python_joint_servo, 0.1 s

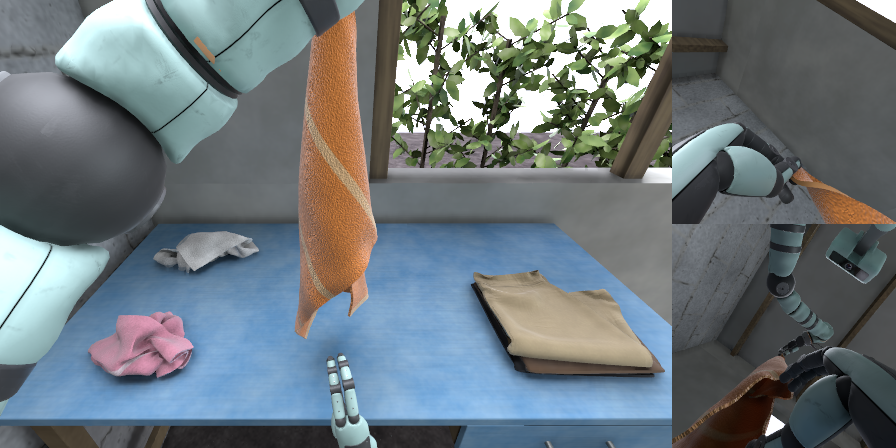R joints 7 -6 -28 85 -18 72 -39, 437 2 985, 90 24 37, -37 -3 93, 63, tips 13 2 105, 18 77 105, 3 77 105. L joints 125 15 -45 60 66 -151 119, 546 12 1460, 62 40 -67, -56 -36 -74, 0, tips 27 -50 98, 16 -42 104, 4 -31 98. Torso joints 254. Base. Head 0 24. Camera 147 0 1405, 86 0 -51, 0 -100 0
right.servo_j([0.123, -0.099, -0.488, 1.487, -0.323, 1.250, -0.687])
right.gripper.move(0.063)
right.move_thumb(0.013, 0.002, 0.105)
right.move_index(0.018, 0.077, 0.105)
right.move_middle(0.003, 0.077, 0.105)
left.servo_j([2.190, 0.270, -0.785, 1.042, 1.155, -2.642, 2.068])
left.gripper.move(0.000)
left.move_thumb(0.027, -0.050, 0.098)
left.move_index(0.016, -0.042, 0.104)
left.move_middle(0.004, -0.031, 0.098)
torso.move(0.254)
base.move(0.000, 0.000, 0.000)
head.move(0.002, 0.422)

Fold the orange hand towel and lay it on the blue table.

right.move_thumb(0.012, 0.001, 0.105)
right.move_index(0.018, 0.076, 0.105)
left.move_thumb(0.020, -0.072, 0.080)
left.move_index(0.015, -0.017, 0.088)
